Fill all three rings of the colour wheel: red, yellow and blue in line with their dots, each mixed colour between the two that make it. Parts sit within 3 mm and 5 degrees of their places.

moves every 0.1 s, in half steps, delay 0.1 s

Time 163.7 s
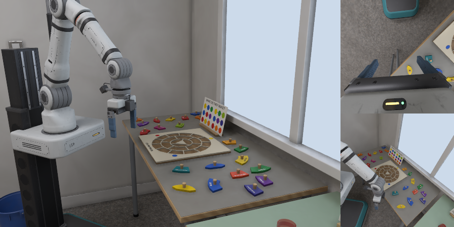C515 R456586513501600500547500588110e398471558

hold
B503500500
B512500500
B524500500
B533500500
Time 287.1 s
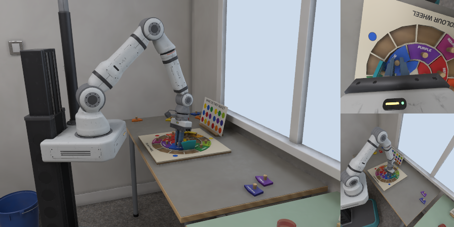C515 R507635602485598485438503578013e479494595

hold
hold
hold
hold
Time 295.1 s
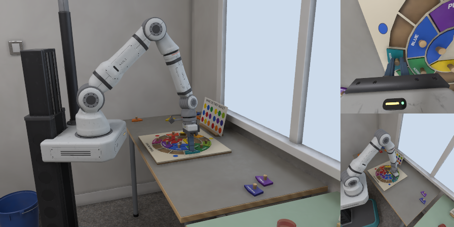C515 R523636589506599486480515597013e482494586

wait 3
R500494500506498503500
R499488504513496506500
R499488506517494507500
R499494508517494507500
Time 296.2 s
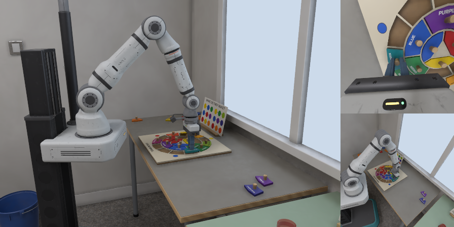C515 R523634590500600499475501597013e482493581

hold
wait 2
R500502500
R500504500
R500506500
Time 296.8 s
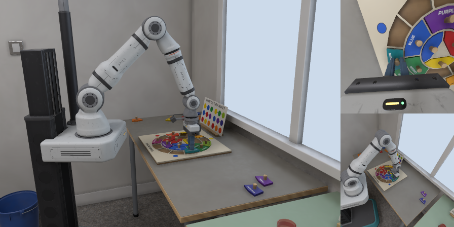C515 R523635591500600500475500597013e482493582

R500508498
R500508498
R500508500
hold
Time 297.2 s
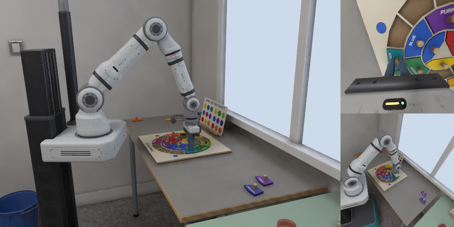C515 R523636590500600500475500597013e483495582

hold
hold
R500500500500500500517
hold
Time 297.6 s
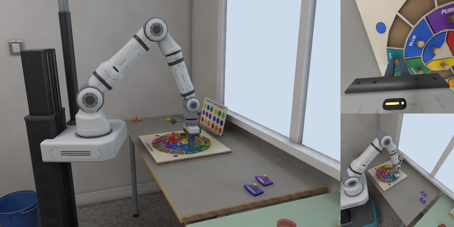C515 R523637590500600500475500597013e484495582

hold
hold
hold
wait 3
R500484500
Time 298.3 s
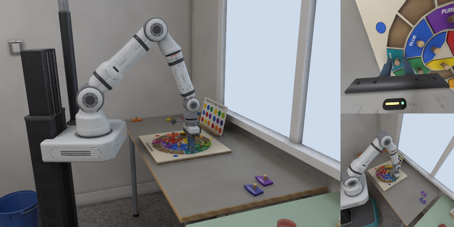C515 R523637590500600500475500597030e484495582

R500468500
R503460494
R509460483500502500500
R528470454500506500500
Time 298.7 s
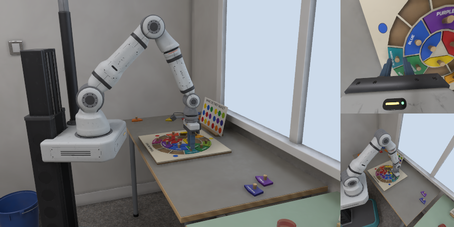C515 R523631590500600500475500597030e481492581

R547480423500508500500
R561492399500512500500
R567498387500518500500
R570502384500520500500
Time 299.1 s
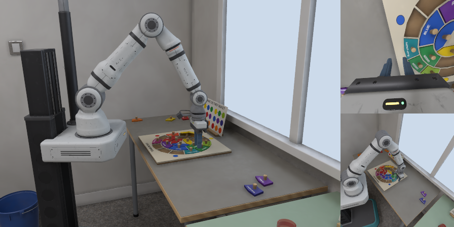C515 R532627576500600500481500598030e481491571

R570504384500520500500
R570504384500520500500
R570502384498520498500
R570502384498520498500
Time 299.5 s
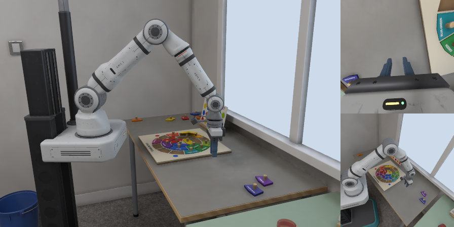C515 R547627551500600501495499600030e488498557

R570502384498520500500
R570504384500520500500
R569504386500518500500
R564504391498516498500
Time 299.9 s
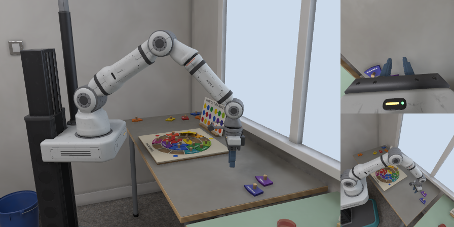C515 R562628526500600500510500599030e494510544

R559504402498512498500
R545504426498508500500
R530506452
R517506472
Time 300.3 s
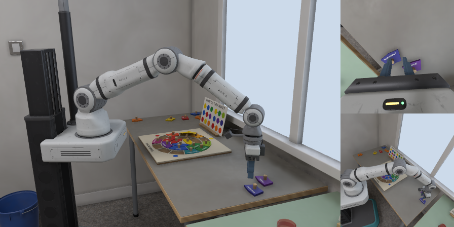C515 R575629505500600500520500598030e500527533

R510506486
R505504493
hold
hold
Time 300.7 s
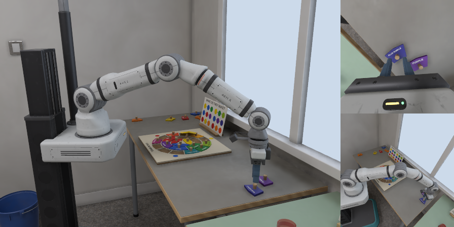C515 R577630502500600500520500598030e500530532

hold
hold
R500508500
R500520502
R500530502
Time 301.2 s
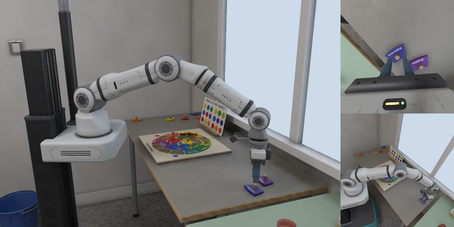C515 R577630502500600500519500598030e500530532

R500534500
R498530500
R498520500
R500508500
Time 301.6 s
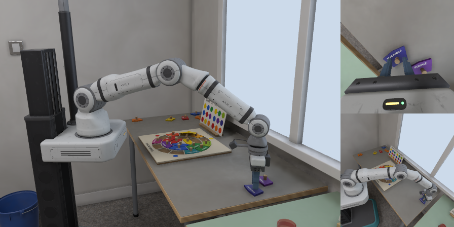C515 R577637502500600500519500598030e502534531

hold
hold
R498500500500500500470
hold
hold
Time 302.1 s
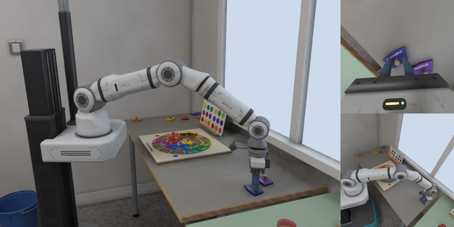C515 R577638502500600500519500598030e502535531

hold
hold
hold
hold
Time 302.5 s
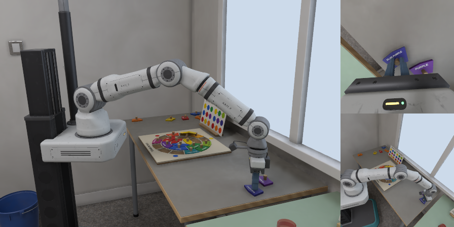C515 R577638502500600500519500598013e502535531

hold
R500480502
R495460507
R475442528
R453440553500498500500
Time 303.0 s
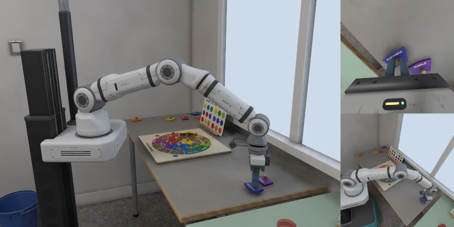C515 R577634502500600499519500598013e501531532

R432456578500494500500
R418478592502490500500
R411492597502484500500
R411496597502480502500
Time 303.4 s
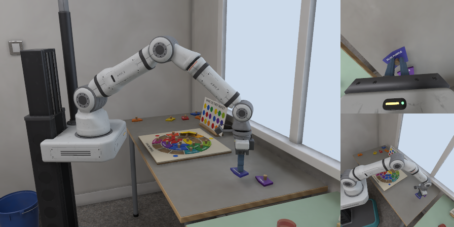C515 R563626517501600500515500599013e493511540

R411498599500480502500
R411500599500480502500
R411500599502478500500
R411500599502478500500
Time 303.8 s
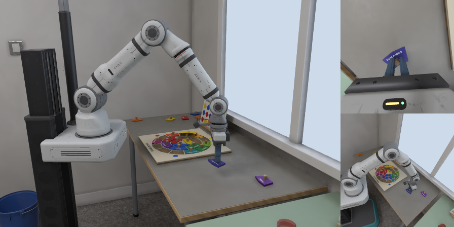C515 R544626538500600499501501600013e485497550

R411498597500480500500
R411498599500480502500
R413500599502478502500
R413500597502478502500
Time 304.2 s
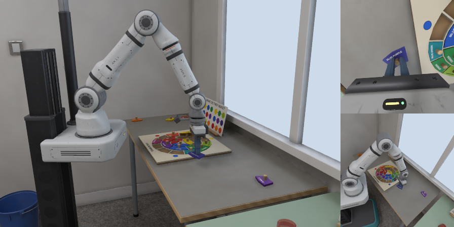C515 R525626559501600499486501599013e478488562

R413498597502480500500
R411500599500480500500
R413504597500482500500
R418510592502486500500
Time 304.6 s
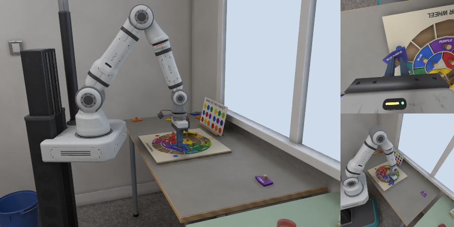C515 R506626579501600499470501596013e470482574

R435522573502492502500
R455530551502496502500
R477532529
R490526513
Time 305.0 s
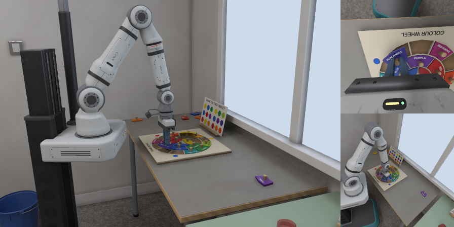C515 R492630595500600500464500593013e468482586

R497518504
R500512500
hold
hold
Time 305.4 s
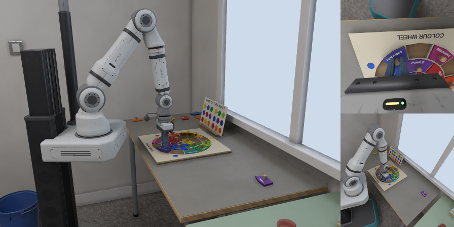C515 R491634596500600500463500593013e471486588

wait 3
R502502500
R502504502
R500506502
R498508500
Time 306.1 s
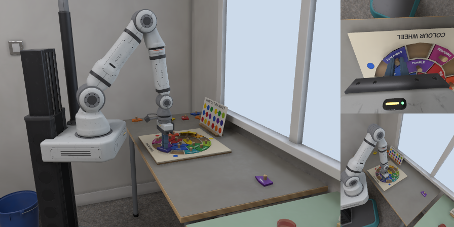C515 R491635596500600500463500593013e472486589

R500508500
R500508500
R500504500
hold
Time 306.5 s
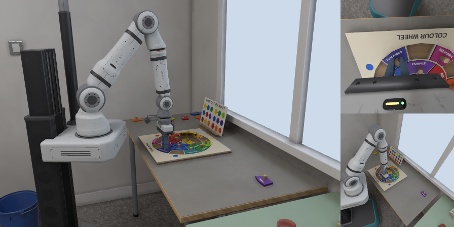C515 R491637596500600500463500593013e473487589

hold
R500500500500500500517
hold
hold
hold
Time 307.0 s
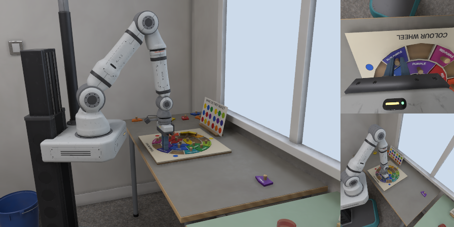C515 R491637596500600500463500593020e473488589

hold
hold
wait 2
R500486500
R500470500
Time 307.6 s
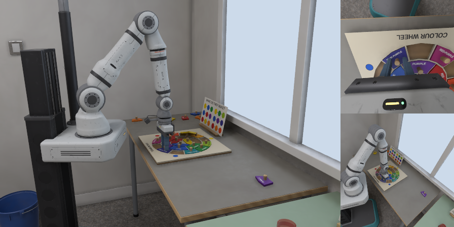C515 R491636596500600500463500593030e473488589

R503460496
R512460490
R539468470
R567478450
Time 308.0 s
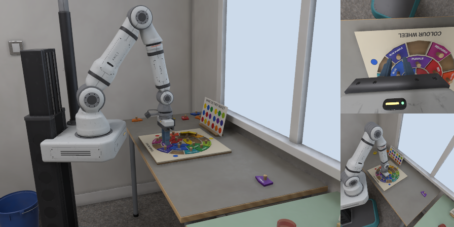C515 R493629595500600500463500593030e467482586

R588492431500498500500
R598498423
R603502418
R605502418498498500500
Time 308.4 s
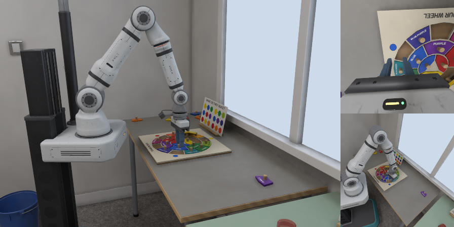C515 R512627581500600501463499593030e472484576

R605504418
R605504418500498498500
R603502418500498498500
R602502420498498500500
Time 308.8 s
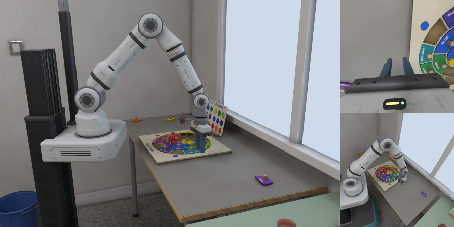C515 R534627563500600501461499592030e481491565

R604504420498496500500
R604504420
R603502418
R602502420500498498500
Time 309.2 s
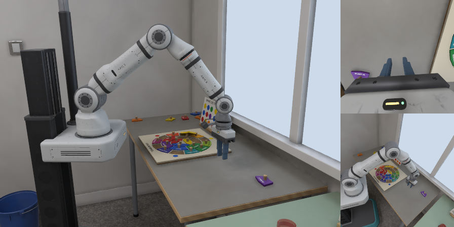C515 R556628546500600500459500591030e491502556

R604504420
R602504420
R595504426498498500500
R586504435
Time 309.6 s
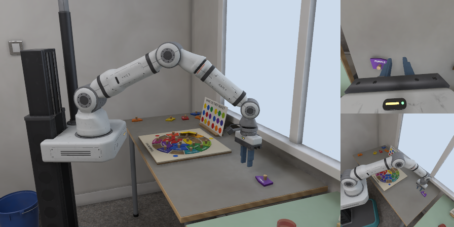C515 R578628529500600501458499591030e500519547

R563506451
R542506468
R525504482
R516504490
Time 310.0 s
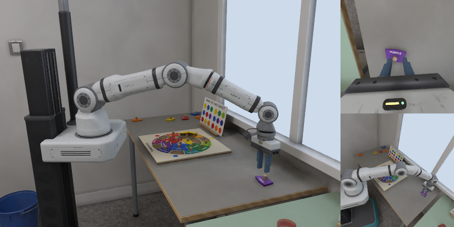C515 R590629520499600500458500591030e506537542

R507502495
hold
hold
R500500500
hold
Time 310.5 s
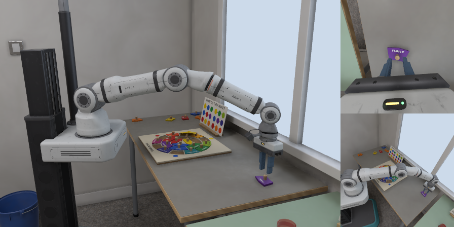C515 R592630519500600500458500591030e507541541

hold
R500510500
R500520502
R502532502
R502534500
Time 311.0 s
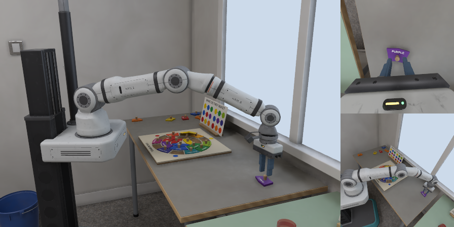C515 R592633519500600500458500591030e507542541

R500530500
R500520500
R500508500
hold
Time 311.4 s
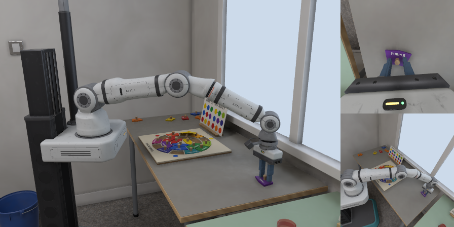C515 R592638519500600500458500591030e508547541

hold
R498498500500500500470
hold
hold
R500500500
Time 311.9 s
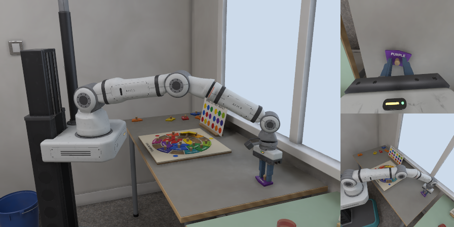C515 R592638519500600500458500591023e508547541

hold
hold
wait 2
R498482502
R493460505
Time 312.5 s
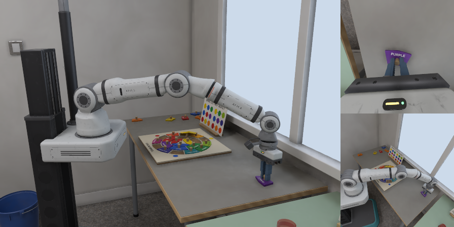C515 R592638519500600500458500591012e508547541

R472440524
R446438546
R420454568500498500500
R406478580
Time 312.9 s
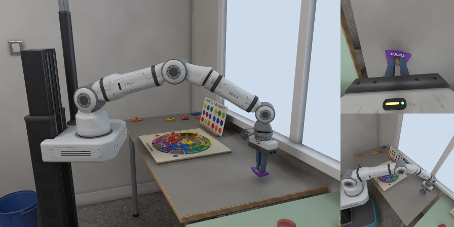C515 R586628524500600500458501591012e504530544

R399494585502496502500
R397498586502496502500
R395500586500496502500
R394500588500494500500
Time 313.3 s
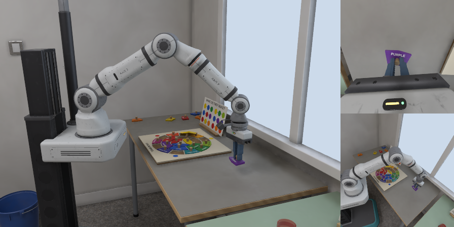C515 R565625541501600500455500590012e495508552

R397500586
R397498584502496502500
R397498586502494502500
R399500587
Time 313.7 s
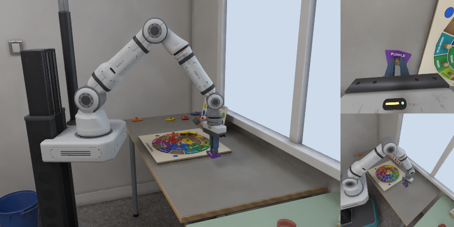C515 R543625559501600500453501588012e485495562

R399500587500496502500
R399500585500494502500
R399500585
R397498584502496500500
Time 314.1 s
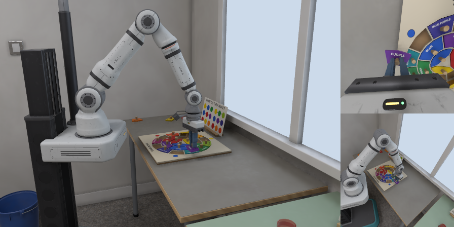C515 R521626577500600499449501586012e476487573

R397498586502494500500
R399500587
R401504585500496502500
R406510582
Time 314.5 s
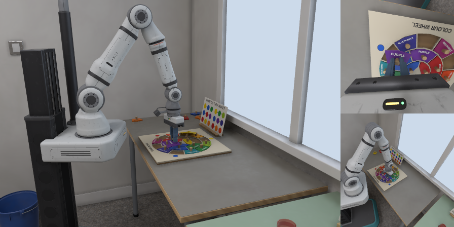C515 R499626595501600500446501584012e466481584

R425522565
R446532546502498500500
R471532526
R488526510
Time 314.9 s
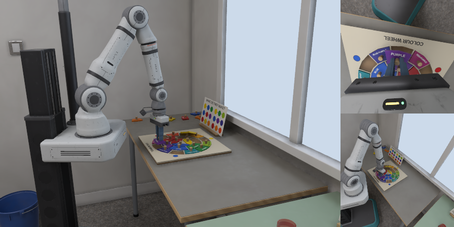C515 R483630609500600500445500583012e462482596

R498518502
R502512500
R502506500
R500502500
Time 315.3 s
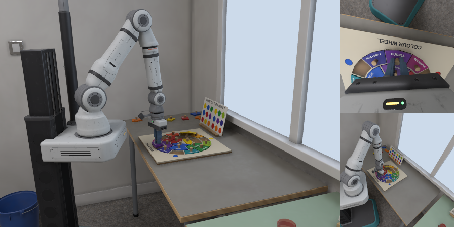C515 R481634610500600500445500583012e465485599

hold
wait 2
R500502500
R500504500
R500506502
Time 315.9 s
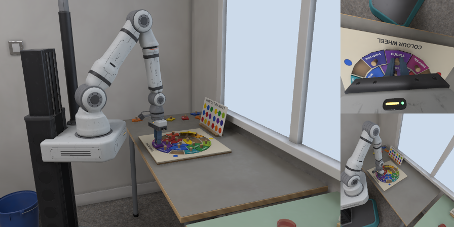C515 R481635610500600500445500583012e466486600

R500508500
R500508500
R500506500
R500504500
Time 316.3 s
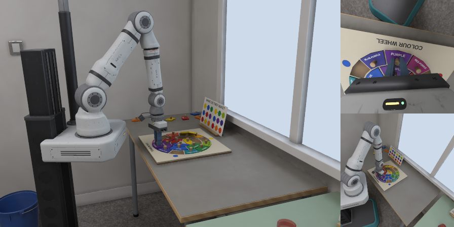C515 R481636610500600500445500583012e467487601

hold
hold
R500500500500500500517
hold
hold
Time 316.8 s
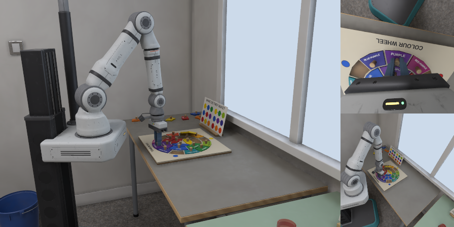C515 R481637610500600500445500583014e467487601

hold
hold
hold
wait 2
R498486500
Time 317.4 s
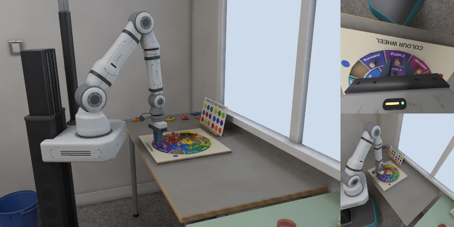C515 R481637610500600500445500583029e467487601

R500470500
R500460500
R500458500498502502500
R504466503495502505500
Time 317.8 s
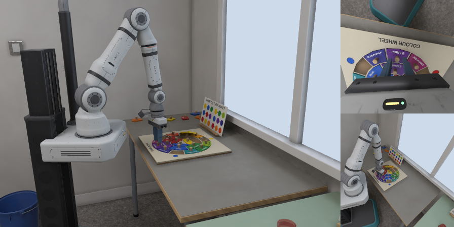C515 R481631610500600500445500583029e463483598

R511474506494502511500
R518480511493506517500
R526482514494512521496
R533484520499516528500
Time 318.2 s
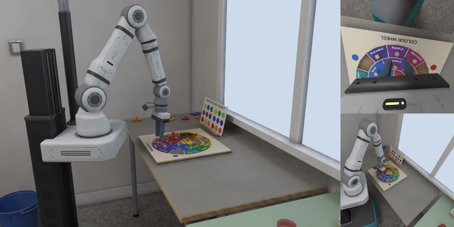C515 R484625612491599496448499585029e460481596

R541486525505520531500
R546488528513526533500
R550490530521530532500
R554492531532532528500
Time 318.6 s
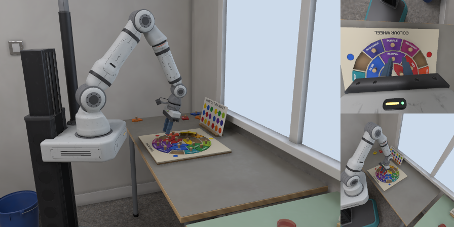C515 R493622617468595505465484592025e469486595

R555494533539534523500
R553494533546538514500
R553496533550540506500
R553500533550542494500
